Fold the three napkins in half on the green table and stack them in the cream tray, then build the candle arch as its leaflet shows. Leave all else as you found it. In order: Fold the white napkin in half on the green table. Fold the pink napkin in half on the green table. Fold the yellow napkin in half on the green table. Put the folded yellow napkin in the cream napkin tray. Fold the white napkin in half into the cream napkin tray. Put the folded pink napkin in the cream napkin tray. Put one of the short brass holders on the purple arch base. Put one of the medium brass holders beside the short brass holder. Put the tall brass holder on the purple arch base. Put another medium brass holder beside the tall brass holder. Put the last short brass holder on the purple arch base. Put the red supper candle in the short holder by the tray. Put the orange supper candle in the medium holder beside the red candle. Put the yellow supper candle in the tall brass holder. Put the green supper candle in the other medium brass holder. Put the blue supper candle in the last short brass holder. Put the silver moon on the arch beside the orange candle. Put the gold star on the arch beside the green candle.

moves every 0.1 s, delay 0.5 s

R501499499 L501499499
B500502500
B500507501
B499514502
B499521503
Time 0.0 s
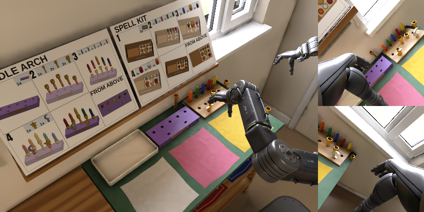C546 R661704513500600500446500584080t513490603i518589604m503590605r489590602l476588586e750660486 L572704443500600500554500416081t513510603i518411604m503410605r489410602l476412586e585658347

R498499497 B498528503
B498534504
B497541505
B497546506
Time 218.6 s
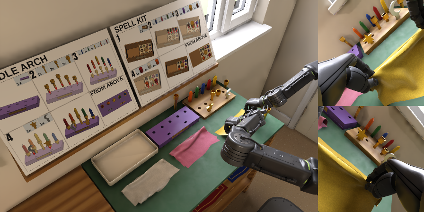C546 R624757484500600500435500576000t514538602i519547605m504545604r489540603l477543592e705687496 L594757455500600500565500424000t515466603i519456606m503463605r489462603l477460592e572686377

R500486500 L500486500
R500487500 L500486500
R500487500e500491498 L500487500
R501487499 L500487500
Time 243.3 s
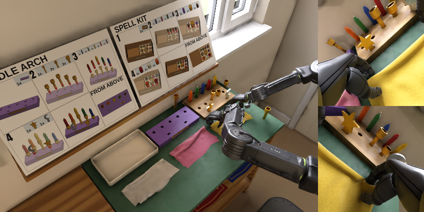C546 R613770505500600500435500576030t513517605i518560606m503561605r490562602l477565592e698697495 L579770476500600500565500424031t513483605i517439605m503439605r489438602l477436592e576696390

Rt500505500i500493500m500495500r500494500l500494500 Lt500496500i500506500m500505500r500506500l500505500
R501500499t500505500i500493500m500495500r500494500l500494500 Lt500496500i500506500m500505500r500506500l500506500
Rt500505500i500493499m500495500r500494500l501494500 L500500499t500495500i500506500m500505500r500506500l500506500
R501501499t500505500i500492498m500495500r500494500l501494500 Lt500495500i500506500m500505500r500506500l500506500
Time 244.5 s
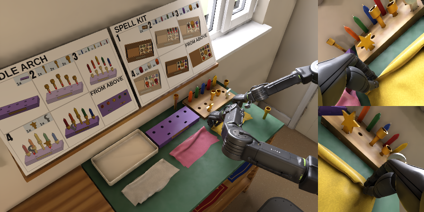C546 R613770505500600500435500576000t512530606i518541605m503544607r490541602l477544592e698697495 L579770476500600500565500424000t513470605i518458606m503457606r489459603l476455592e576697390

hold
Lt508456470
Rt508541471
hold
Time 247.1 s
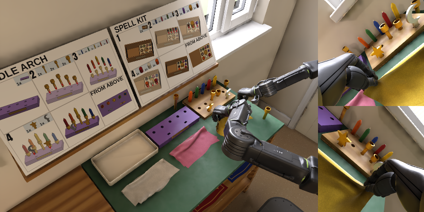C546 R616755502494600506435492575000t511536604i519541605m502542606r490539602l476539592e705690496 L581755473495600506565508425000t512465605i518457606m503460606r489462602l477460592e574688384

R502481498504500503500 L501481498503500503500
R501482498504500503500 L502482498503500503500
R502483498503500503500e503492499 L502483498503500503500
R502484499503500503500e501491498 L502483498503500503500
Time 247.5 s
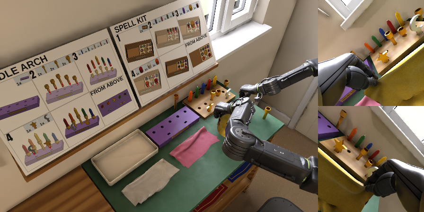C546 R616747502490599512436485575000t511536604i519541605m502542606r490539602l476539592e708686496 L582747472490599511565515425000t512465605i518457606m503460606r489462602l477460592e573685382

R502484499503500503500e503492499 L501484498503500503500
R502485498503500502500 L501485498503500502500
R501489499 L501490498
L501494499501500501500
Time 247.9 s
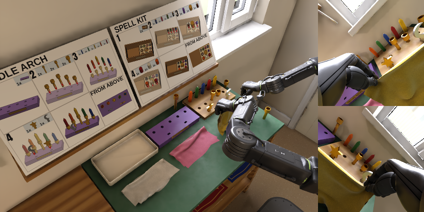C546 R616741502486598516436479574000t511536604i519541605m502542606r490539602l476539592e709683496 L582741472486598515564520426000t512465605i519457606m503461606r489462602l477460592e573683380

hold
hold
hold
hold
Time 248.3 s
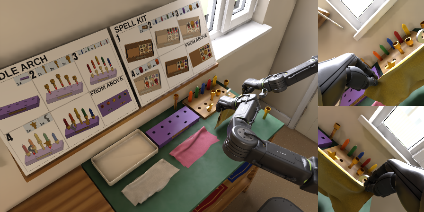C546 R617736501483597519437475573000t511536604i519541605m502542606r490539602l476539592e711681496 L582735472484597519563525427000t512465605i519457606m503461606r489462602l477460592e573681379

hold
hold
hold
hold
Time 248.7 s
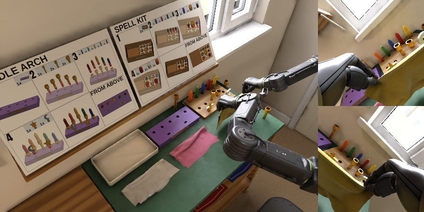C546 R617735502483597519437474573000t511536604i519541605m502542606r490539602l476539592e711681496 L582735472483597519563526427000t512465605i519457606m503461606r489462602l477460592e573681379

hold
hold
hold
hold
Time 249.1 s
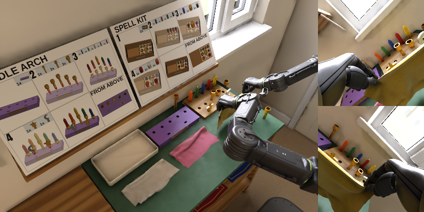C546 R617735502483597519437474573000t511536604i519541605m502542606r490539602l476539592e711681496 L582735472483597519563526427000t512465605i519457606m503461606r489462602l477460592e573681379

hold
R497500502 L497501501
R494501504499500500500 L493502504499500499500
R491502506498500499500 L491503506
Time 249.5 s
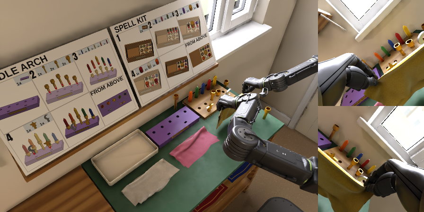C546 R617735502483597519437474573000t511536604i519541605m502542606r490539602l476539592e710681496 L582735472483597519563526427000t512465605i519457606m503461606r489462602l477460592e573681379

R491503506 L490503506498500498500
R492503505498500498500 L492503505
R494504503 L494504503498500498500e501500502
R496504501 L496505501e501500502
R498505499499500499500 L498505499499500499500
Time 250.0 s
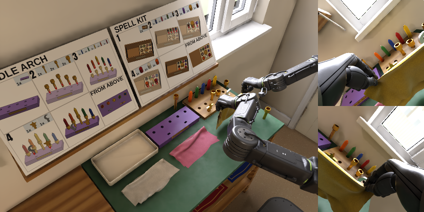C546 R615735503484597518437475573000t511536604i519541605m502542606r490539602l476539592e709681496 L580735473484597518563525427000t512465605i519457606m503461606r489462602l477460592e573681379

R500506497499500499500 L500505497499500499500
R502507494499500499500 L502507494
R504508492499500499500 L504508491499500499500
R506508490 L506509489
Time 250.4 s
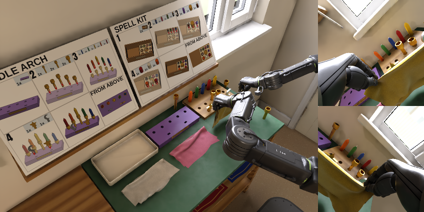C546 R612737504486598517436478574000t511536604i519541605m502542606r490539602l476539592e707682496 L578737475486598516564522426000t512465605i519457606m503461606r489462602l477460592e573682380

R508509488499500499500 L508509488499501499500
R509510488e499502500 L508510487
R509511487499500499500 L509511487499500499500
R509511487 L509511487499500499500
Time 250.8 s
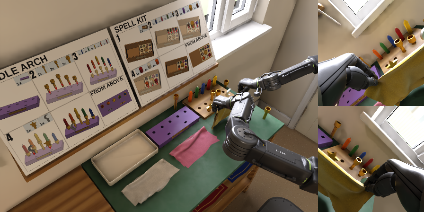C546 R612739503487598515436480574000t511536604i519541605m502542606r490539602l476539592e706683495 L578739473487598515564520426000t512465605i519457606m503461606r489462602l477460592e573682380

R509512487499500499500 L509512487
R510513488 L509513488
R510514488 L509514488
R510514489 L509514489e499504499
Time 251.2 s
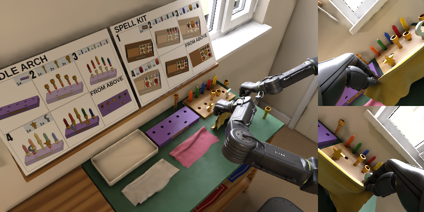C546 R615742500488598514436481574000t511536604i519541605m502542606r490539602l476539592e706684496 L580742470488598514564519425000t512465605i519457606m503461606r489462602l477460592e572683378

R510515489 L509514489
R509515490 L510515489
R509515490 L509515489
R509514490 L509515489
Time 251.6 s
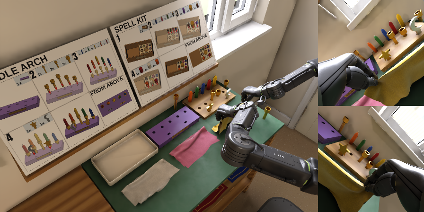C546 R617747496488598513436482575000t511537604i519541605m502542606r490539602l476539592e707685496 L583747466488598514564518425000t512465605i519457606m503461606r489462602l477460591e571685376

R509515489 L508514490t507458471
R509514490e498506500 L509514490
R509514490 L508514490
R508513491 L508513490
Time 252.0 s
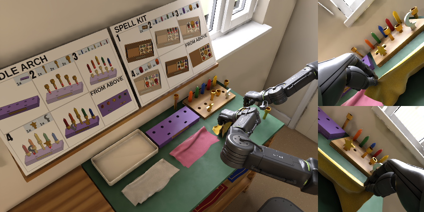C546 R621752492488598513436482575000t511537604i519541605m502542606r490539602l476539592e707689497 L586752462488598514564518425000t513465605i519457606m503461606r489462602l477460592e571688376

R508513491 L508513490
R508512491 L508512491
R508512491 L508512491
R508511491 L508511491
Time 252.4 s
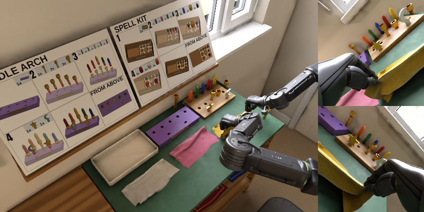C546 R623757489488598513436482575000t511537604i519541605m502542606r490539602l476539592e708691497 L589757459488598514564518425000t513465605i519457606m503461606r489462602l477460591e571690375

R508511491 L508510491
R508510491 L507510491
R508510491 L508510491e500503501
R508509492 L507509492e501504503
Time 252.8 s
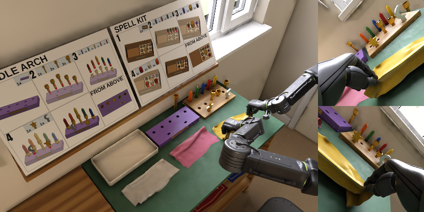C546 R625761486488598513436482575000t511537604i519541605m502542606r490539602l476539592e707693497 L591761456488598514564518425000t513465605i519457606m503461606r489462602l477460592e570693375

R507509492 L507508492
R507508492e499504500 L507508492
R505506494e499503500
Re499501500 L503503496
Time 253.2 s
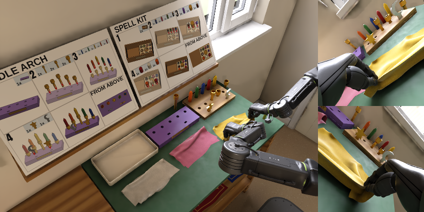C546 R628765483489598513436482575000t511537604i519541605m502542606r490539602l476539592e708696497 L593765454488598514564518425000t513465605i519457606m503461606r489462602l477460592e570696375

hold
hold
hold
hold
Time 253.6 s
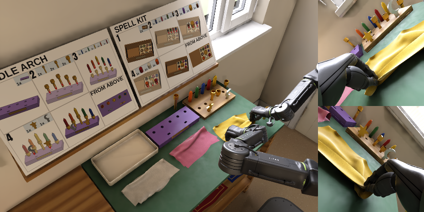C546 R630768481488598513436482575000t511537604i519541605m502542606r490539602l476539592e708698497 L596768451488598514564518425000t513465605i519457606m503461606r489462602l477460592e570697375

Rt508539473m503486491 Lt507459471
R502501500t506531481i497481490m502489493r500501500l500503500 L501500500499500500500t505466480i497521489m501509493r500499500l500499500
R502501499t503510495i499497497m501500497r499508501l499508500 L501499499t502487494i499506497m500498498r500493501l499493501
R503500498t502499500i499502500m501501499r500506500l500505500 L502499498t500498499i499502499m500497499r500495500l499495500
Rt502491501i499508500m500506499r500510500l500509500 L502499497t500506500i499494500m500492500r500493500l500491500
R503499497t503493501i499505500m500501499r500503500l500503500 L503499497t500503500i499499499m500497499r500497500l501497500
R502498497t502489500i499509499m500507498r500507500l500506500 L503498497t500508499i499494498m500492499r500492500l501494500
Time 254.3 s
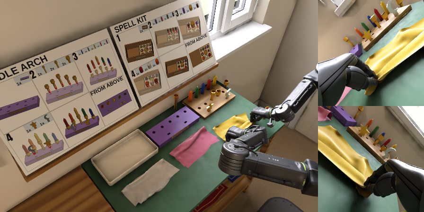C546 R630768480488598513436482575000t511537604i519541605m502543606r490539602l476539592e707698497 L596768451488598514564518425000t513465605i519457606m503460606r489462602l477460591e570698375

R502498497t500497500i500505500m500502500r500502500l501503500 L503498497t500503500i500499500m500498500r500497500l500498500
R502497497t499494500i500507500m500507500r500507500l500506500 L503497497t500507500i500494500m500494500r500493500l500494500
R503496497t499497500i500503500m500504500l501506500 L503496497t500504500m500497500l500495500
R503493497498500499500t500492500i500507500m500508500r500509500l500510500 L502493497499500498500t500508500i500491500m500492500r500491500l500492500
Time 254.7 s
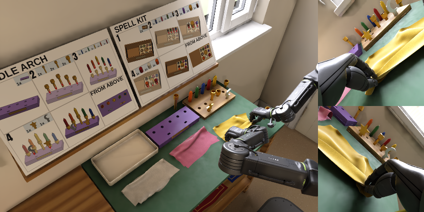C546 R631768480489598513436482575002t512532604i518547605m503548606r489547602l476548592e708698497 L596768450488599513564517425001t512467605i518453606m503454606r489455602l476453592e570698375

R502490498497500497500t500497500i500502500m500502500r500503500l500504500 L502490498497500497500t500502500i500497500m500498500r500497500l500497500
R501488499495500496500t500494500i500506500m500506500r500506500l500507499 L501488499495500496500t500506500i500494500m500494500r500494500l500493500
R500486500494500495500t500498500i500502500m500502500r500502500l500502499e500485499 L501486500494500495500t500502500i500498500m500498500r500498500l500497500
R499485501493500494500t500493500i500507500m500508500r500507500l500507500 L499485501494500495500t500508500i500493500m500492500r500493500l500492500
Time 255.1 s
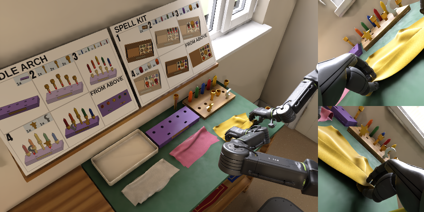C546 R632768479489598513436482575016t513525604i517554605m503553605r489553602l476554592e708698497 L597768449489599513564517425012t512473604i518449605m503448605r489449602l477447592e570698375

R498485502493500494500t500493500i500507500m500507500r500507500l500506500 L498484503494500494500t500509500i500492500m500491500r500491500l500492500
R496486504494500495500 L496486505494500495500i500493500l500493500
R495488506495500496500l500503500 L495488506495500495500
R496492505 L496493505e502491503
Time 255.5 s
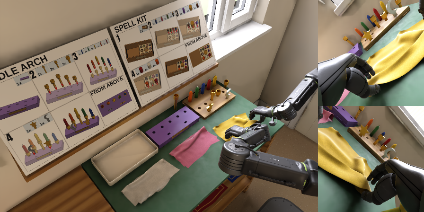C546 R632764479492599509435488575029t512519604i517560605m503560605r489561602l477563592e709695497 L598764449493599508565511425026t512479604i518441605m503442605r489441602l477439592e570695374

hold
hold
hold
L501499499
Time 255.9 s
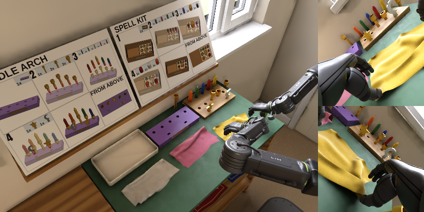C546 R631760479498600502435497576041t512513604i517567605m503567605r489567602l477568592e709691497 L597760450498600502565503424041t512487604i518434605m503433605r489433602l477432592e570692374

hold
R501501499t500497500i500502500m500503500r500502500l500502500 L501500499t500503500i500497500m500498500r500498500l500497500
R502503497 L502503498
R502505496r500502500 L503506497499500500500
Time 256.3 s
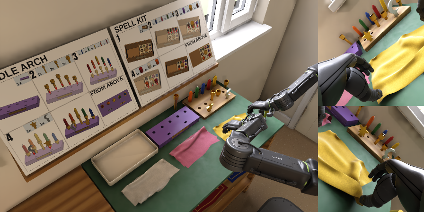C546 R630759480500600500435500576042t512512604i517567605m503567605r489568602l476570592e709690497 L596759451500600500565500424043t512488604i518433605m503433605r489432602l477431592e570689374

R502507496500501499500 L504509497
R502508496 L503510497
R501509497 L503511498
R501510497 L502511498
R501510497 L503511498
R501510497 L502511498
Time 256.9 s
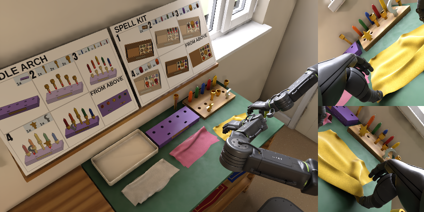C546 R631760480500600500435500576047t512509604i518569605m503570605r489570602l476572592e709691497 L597760450500600500565500424048t512491604i518431605m503431605r489430602l476428592e570690374

R501509498e497502500 L502511498
R501509498 L501510498
R501508499 L501510499
R501506499 L501508499
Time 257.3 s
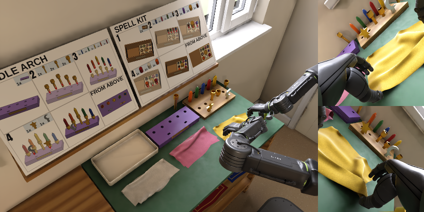C546 R631764479501600500435500576047t512509604i518569605m503570605r489570602l476572592e708693497 L597764450500600499565499424048t512491604i518431605m503431605r489430602l476428592e570693375

R501503500
hold
hold
hold
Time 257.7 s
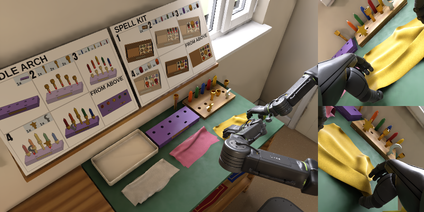C546 R631767478501600500435500576047t512509604i518569605m503570605r489570602l476572592e707694497 L598768449500600499565499424048t512491604i518431605m503431605r489430602l476428592e570694376

Rt500503500i500497500m500497500r500497500l501498500 Lt501496500i500503500m500503500r500503500l500502500
Rt500506500i500495500m500495500r500495500l501495500 Lt501494500i500505500m500505500r500505500l500504500
Ri500495500r500495500 Li500505500r500505500l500504500
Rt500505500i500495500m500495500r500495500l500496500 Lt500496500i500505500m500505500r500505500l500504500
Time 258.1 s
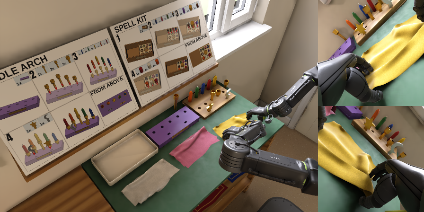C546 R631768478500600500435500576047t512509604i518569605m503570605r489570602l476572592e707695497 L598770450500600499565499424048t512491604i518431605m503431605r489430602l476428592e571695376

Rt500504500i500496500m500495500r500495500l500496500 Lt500496500i500505500m500505500r500505500l500504500
Rt500504500i500496500m500496500r500495500l500496500 Li500505500m500505500r500505500l500504500
Rt500504500i500496500m500496500r500495500l500496500 Lt500496500i500505500m500505500r500505500l500504500
Rt500504500i500496500m500496500r500495500l500496500 Lt500496500i500505500m500505500r500505500l500504500
Rt500504500i500496500m500496500r500495500l500496500 Lt500496500i500505500m500505500r500505500l501505500
